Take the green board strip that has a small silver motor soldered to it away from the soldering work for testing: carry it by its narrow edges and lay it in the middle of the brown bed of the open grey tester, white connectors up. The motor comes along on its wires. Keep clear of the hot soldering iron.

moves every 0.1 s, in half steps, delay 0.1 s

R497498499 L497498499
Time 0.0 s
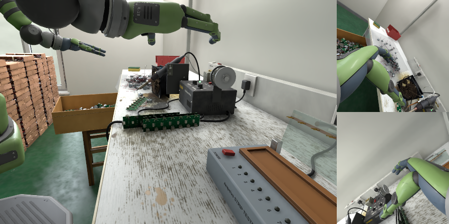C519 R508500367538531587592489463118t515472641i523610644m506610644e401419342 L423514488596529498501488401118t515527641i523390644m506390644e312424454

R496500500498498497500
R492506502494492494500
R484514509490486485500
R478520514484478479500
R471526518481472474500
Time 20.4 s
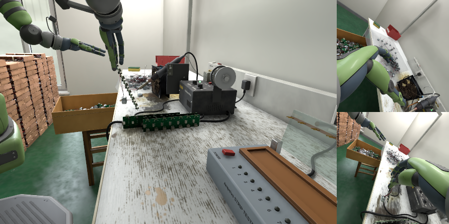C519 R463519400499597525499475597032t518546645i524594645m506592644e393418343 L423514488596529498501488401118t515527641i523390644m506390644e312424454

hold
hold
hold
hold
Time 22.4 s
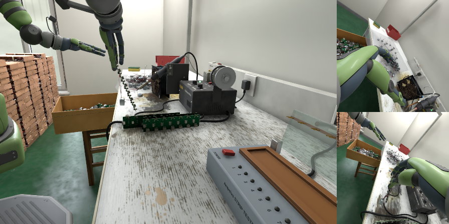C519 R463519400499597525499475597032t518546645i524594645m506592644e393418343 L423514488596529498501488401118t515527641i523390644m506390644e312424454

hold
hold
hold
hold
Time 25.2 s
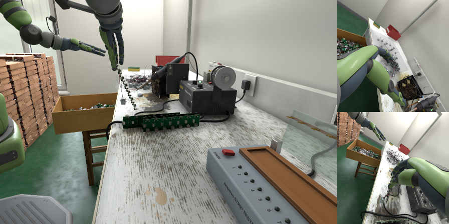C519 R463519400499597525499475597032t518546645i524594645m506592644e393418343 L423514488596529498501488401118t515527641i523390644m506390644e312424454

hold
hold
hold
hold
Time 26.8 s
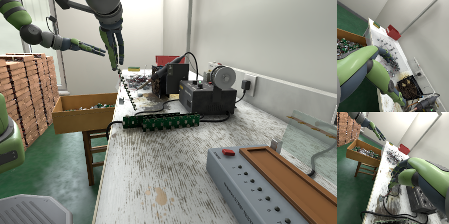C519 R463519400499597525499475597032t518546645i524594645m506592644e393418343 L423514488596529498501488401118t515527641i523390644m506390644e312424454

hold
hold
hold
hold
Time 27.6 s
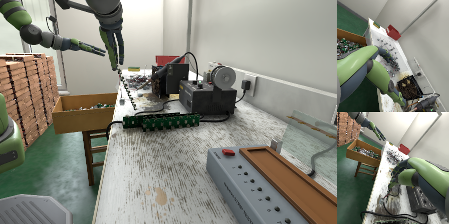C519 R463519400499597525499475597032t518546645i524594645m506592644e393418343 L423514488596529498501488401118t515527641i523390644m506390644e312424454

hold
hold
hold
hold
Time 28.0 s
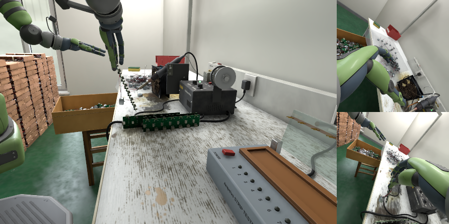C519 R463519400499597525499475597032t518546645i524594645m506592644e393418343 L423514488596529498501488401118t515527641i523390644m506390644e312424454

hold
hold
hold
hold
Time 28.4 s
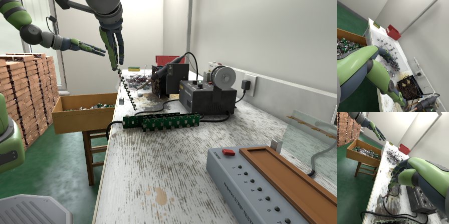C519 R463519400499597525499475597032t518546645i524594645m506592644e393418343 L423514488596529498501488401118t515527641i523390644m506390644e312424454

hold
hold
hold
hold
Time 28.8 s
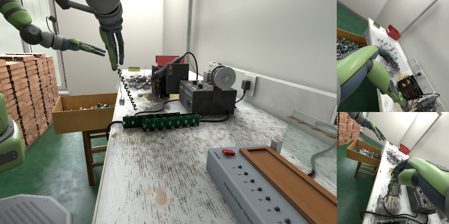C519 R463519400499597525499475597032t518546645i524594645m506592644e393418343 L423514488596529498501488401118t515527641i523390644m506390644e312424454

hold
hold
hold
hold
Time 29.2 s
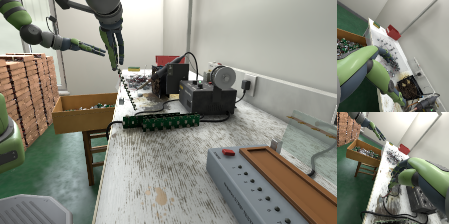C519 R463519400499597525499475597032t518546645i524594645m506592644e393418343 L423514488596529498501488401118t515527641i523390644m506390644e312424454

hold
hold
hold
hold
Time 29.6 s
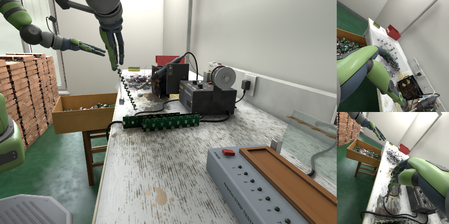C519 R463519400499597525499475597032t518546645i524594645m506592644e393418343 L423514488596529498501488401118t515527641i523390644m506390644e312424454

hold
hold
hold
hold
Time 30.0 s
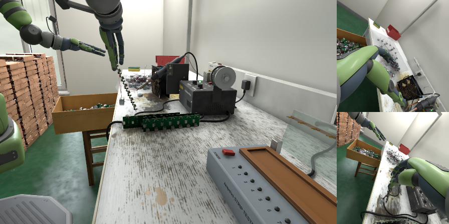C519 R463519400499597525499475597032t518546645i524594645m506592644e393418343 L423514488596529498501488401118t515527641i523390644m506390644e312424454

hold
hold
hold
hold
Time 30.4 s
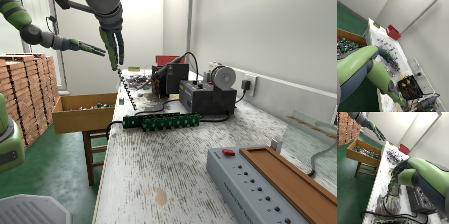C519 R463519400499597525499475597032t518546645i524594645m506592644e393418343 L423514488596529498501488401118t515527641i523390644m506390644e312424454

hold
hold
hold
hold
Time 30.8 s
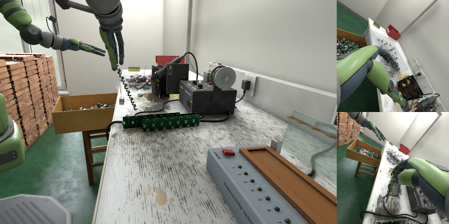C519 R463519400499597525499475597032t518546645i524594645m506592644e393418343 L423514488596529498501488401118t515527641i523390644m506390644e312424454

hold
hold
R505488493502500499500
R512476489
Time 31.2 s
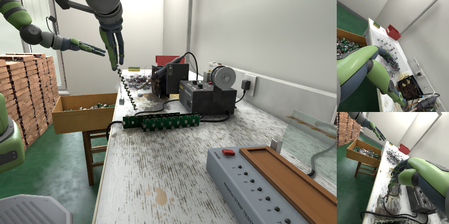C519 R463519400499597525499475597032t518546645i524594645m506592644e393418343 L423514488596529498501488401118t515527641i523390644m506390644e312424454

R524458477502502499500
R532446471
R542442461
R549448452502502499500
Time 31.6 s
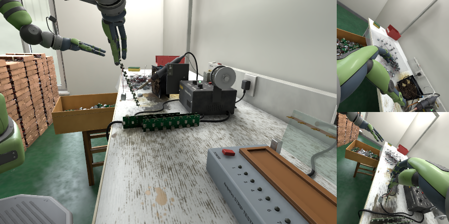C519 R467514398500597526499474597032t518546645i524594645m506592644e392418343 L423514488596529498501488401118t515527641i523390644m506390644e312424454

R560464439503502501500e537500500
R569478430503504501500
R574490423
R576496419
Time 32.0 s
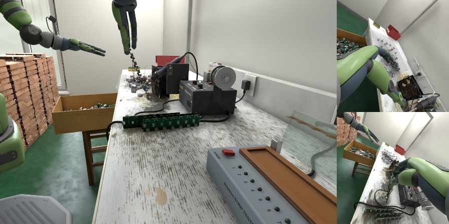C519 R477507388500596527501473596032t518546645i524594645m506592644e397418343 L423514488596529498501488401118t515527641i523390644m506390644e312424454

R575498417502502499500
R576502419
R571512422502504499500
R567524426
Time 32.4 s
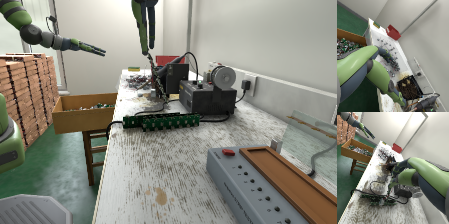C519 R491506375500596528502472596032t518546645i524594645m506592644e409420339 L423514488596529498501488401118t515527641i523390644m506390644e312424454

R557542434
R550554442500502500500
R538564449
R527564453
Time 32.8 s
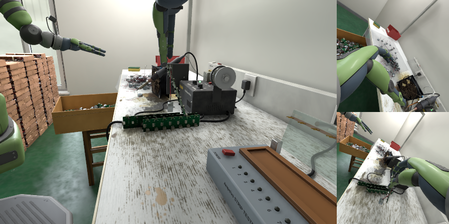C519 R502513363500596529503471596032t518546645i524594645m506592644e422424336 L423514488596529498501488401118t515527641i523390644m506390644e312424454

R502558462502500499500
R479552470
R454542480502498499500
R441536485502496499500
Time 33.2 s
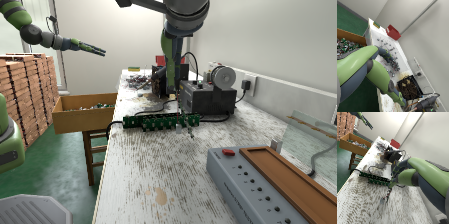C519 R504524356500595530504470595032t518546645i524594645m506592644e430427333 L423514488596529498501488401118t515527641i523390644m506390644e312424454

R431534488503494498500
R427536488505492497500
R427540488506492499500
R427542488504490500500
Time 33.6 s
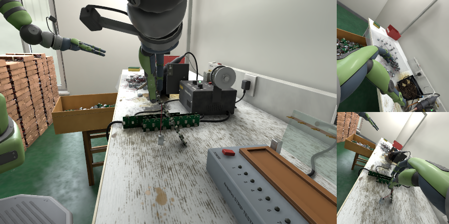C519 R494530354500595532501468595031t518546645i524594645m506592644e428426333 L423514488596529498501488401118t515527641i523390644m506390644e312424454

R430546489503490501500
R434550489502488499500
R438552491502488499500
R441556492502488499500
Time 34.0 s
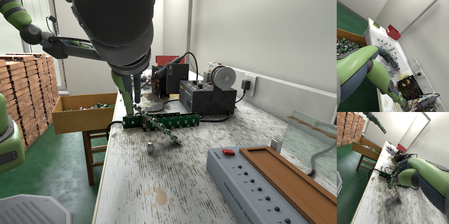C519 R482539352499594534495466594031t518546645i524594645m506592644e428427333 L423514488596529498501488401118t515527641i523390644m506390644e312424454

R443556493500490500500
R446556493499490498500
R450556493497490499500
R455554493497488499500
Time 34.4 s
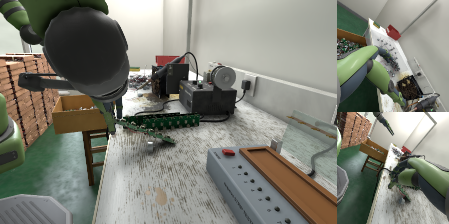C519 R472549350498594534489466593031t518547645i524593645m506592644e432429331 L423514488596529498501488401118t515527641i523390644m506390644e312424454

R460552495497490499500
R469548497497490499500t500507498i499499498
R474542498497492499500t499507498i499501498m500499500
R483534498497492499500t498507499i498501498m501498501
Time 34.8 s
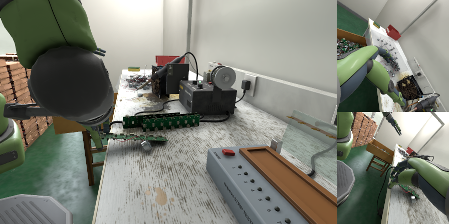C519 R465558349496594533483467593031t518547645i524594645m506593643e437431329 L423514488596529498501488401118t515527641i523390644m506390644e312424454

R488524500497496499500i498495499m501497501
R493514499497498499500t500503499i499494500
R496506500t502502499i501495501m499500500
Ri501499501m499501499
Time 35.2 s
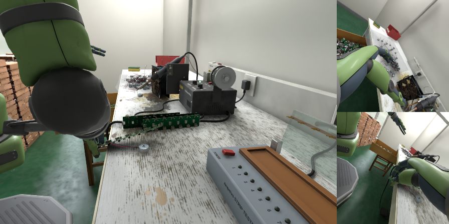C519 R463563349496595532480468593023t516554643i522592643m507591644e440434328 L423514488596529498501488401118t515527641i523390644m506390644e312424454

Rt502502500i501501501m499502499
Rt502502500m499501499
Ri501502500
Rt500501500m500499500
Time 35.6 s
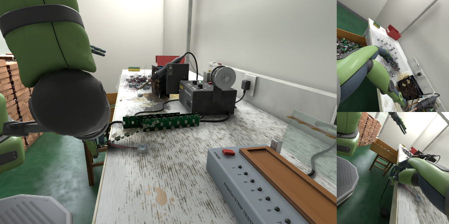C519 R463564349496595531479469593021t519556643i523591644m506593643e440434328 L423514488596529498501488401118t515527641i523390644m506390644e312424454

Re498502492
R499500498506500503500m501498501
R500502496516500507500i500499500m502498502
R501504493525500511500m502497502
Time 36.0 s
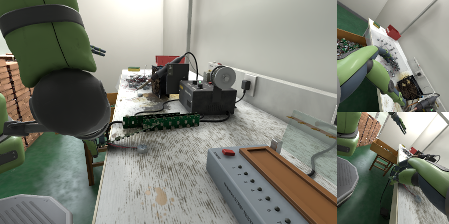C519 R463564349495595532480468592021t519557643i524593644m506593643e440434327 L423514488596529498501488401118t515527641i523390644m506390644e312424454

R502504492530500513500
R502504492534500516500m500498499
R502504492534500516500i499500500m499499497
R501504493523500512500i499499500m498502497
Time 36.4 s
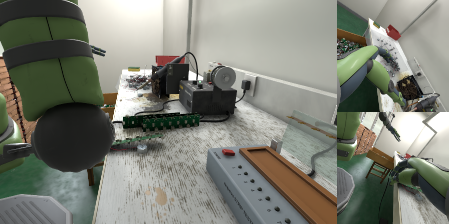C519 R463564349488588547483452586020t519556643i524592644m507590645e449441321 L423514488596529498501488401118t515527641i523390644m506390644e312424454

Rm498503498
Rm499502500
Rm500500501
R498498501
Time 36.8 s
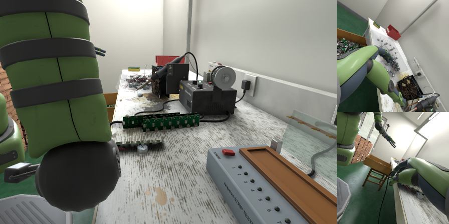C519 R463564348483582555486442580020t519557643i523591644m505592642e454447318 L423514488596529498501488401118t515527641i523390644m506390644e312424454

hold
Rm501500501
R498498501
R499498503
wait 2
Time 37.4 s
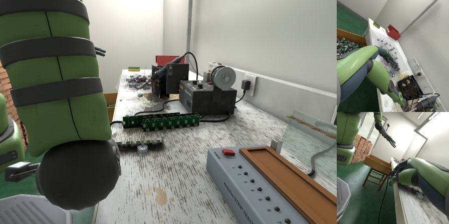C519 R463564348483582555486443581020t519557643i523591644m506592644e453447318 L423514488596529498501488401118t515527641i523390644m506390644e312424454

hold
hold
Rt499495502i500509500m500511500
Ri500511500m500513500
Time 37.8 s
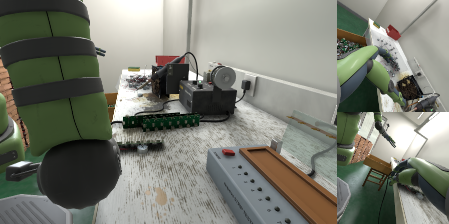C519 R463564349483582555486443581020t519556643i523592644m506593644e453447318 L423514488596529498501488401118t515527641i523390644m506390644e312424454

Ri500510500m500514500
Ri500507500m500509500
Ri500506500
Ri500505500
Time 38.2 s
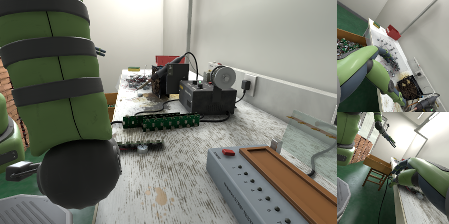C519 R463564349483582555486443581040t518552645i523605644m507609644e453447318 L423514488596529498501488401118t515527641i523390644m506390644e312424454

Ri500504500
Ri500503500
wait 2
R498494497495500498500
R499490494486500496500
R500484491476500493500
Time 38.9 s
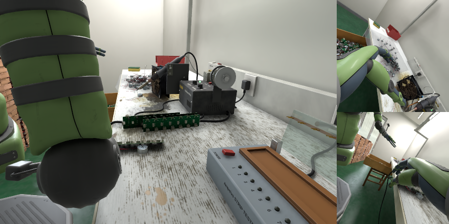C519 R463564348484583554485444581043t518552645i523610644m507610644e453447318 L423514488596529498501488401118t515527641i523390644m506390644e312424454

R500480491466502492500
R499476494460502490500
R499474498457502489500
R497476502457502489500
